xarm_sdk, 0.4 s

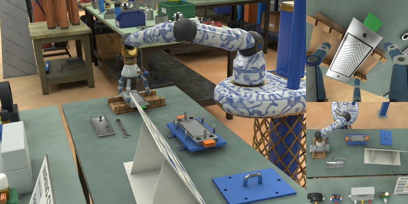R 533 -242 74, 1 -1 -100, 100 1 1, 140, tips 0 -78 147, 67 39 146, -67 39 146. Base. Camera 978 1384 703, -30 -88 -37, -94 34 -5
arm.set_servo_cartesian([533.3, -241.7, 74.0, 179.7, 0.7, 90.9])
arm.set_gripper_position(835)
arm.move_thumb(0.0, -77.8, 146.9)
arm.move_index(67.4, 38.9, 146.4)
arm.move_middle(-67.4, 38.7, 146.4)
base.move(0.0, 0.0, 0.0)

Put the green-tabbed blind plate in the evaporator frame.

arm.set_servo_cartesian([535.6, -241.7, 66.5, 179.6, 0.6, 90.4])
arm.set_gripper_position(838)
arm.move_thumb(0.0, -78.2, 146.9)
arm.move_index(67.9, 39.3, 146.1)
arm.move_middle(-68.0, 38.8, 146.2)
base.move(0.1, 0.0, 0.0)
